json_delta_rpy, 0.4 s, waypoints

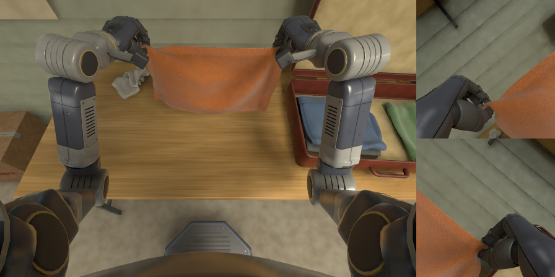R 572 -189 1162, 49 10 -87, 85 17 50, 0, tips 15 40 124, 21 50 126, 6 51 127, -13 47 122, -28 48 109. L 570 175 1163, 49 -10 -87, -85 17 -50, 0, tips 18 -46 122, 21 -61 126, 4 -56 124, -12 -53 122, -27 -55 109. Base. Head 0 60. Camera 100 0 1500, 50 0 -87, 0 -100 0

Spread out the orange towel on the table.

{"right": {"position": {"x": 49.0, "y": -3.4, "z": -11.6}, "rotation": {"roll": 0.0, "pitch": -0.5, "yaw": -0.5}, "thumb": {"thumb_x": 3.8, "thumb_y": 30.7, "thumb_z": -15.1}, "index": {"index_x": -1.8, "index_y": -16.6, "index_z": -7.8}, "middle": {"middle_x": -0.8, "middle_y": -11.8, "middle_z": -6.7}, "ring": {"ring_x": 0.0, "ring_y": 0.7, "ring_z": 0.0}, "little": {"little_x": 0.1, "little_y": 0.0, "little_z": 0.0}}, "left": {"position": {"x": 48.6, "y": -0.7, "z": -11.0}, "rotation": {"roll": 0.0, "pitch": -0.2, "yaw": 0.8}, "thumb": {"thumb_x": -0.1, "thumb_y": -19.1, "thumb_z": -9.5}, "index": {"index_x": -0.8, "index_y": 18.4, "index_z": -7.2}, "middle": {"middle_x": 0.5, "middle_y": 6.3, "middle_z": -3.0}, "ring": {"ring_x": 0.0, "ring_y": 0.1, "ring_z": 0.0}, "little": {"little_x": -0.1, "little_y": 0.1, "little_z": 0.0}}, "base": {"forward": 0.0, "left": -0.1, "turn_left": 0.0}}
